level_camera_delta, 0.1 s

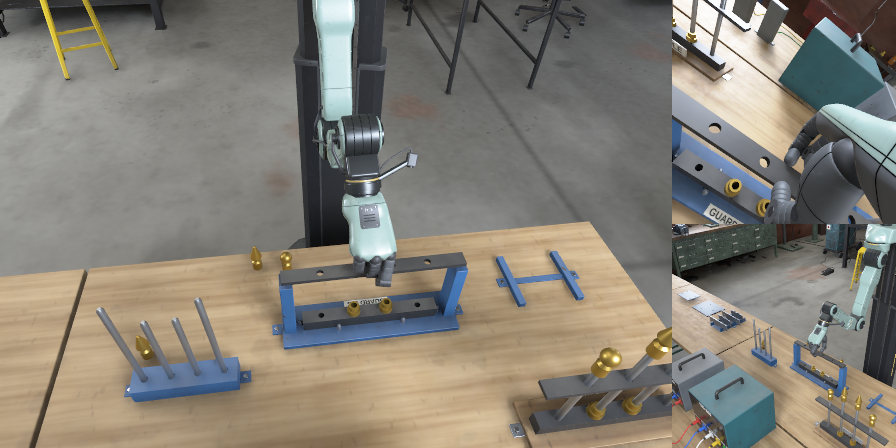R 81 702 564, 1 100 8, 13 8 -99, 11, tips 23 36 129, 23 79 131, 8 54 76, -13 51 67. Camera 881, 1 72 70, 100 -1 0

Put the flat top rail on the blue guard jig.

R500505500500501500489t501517491i502484492m500500500r500500500
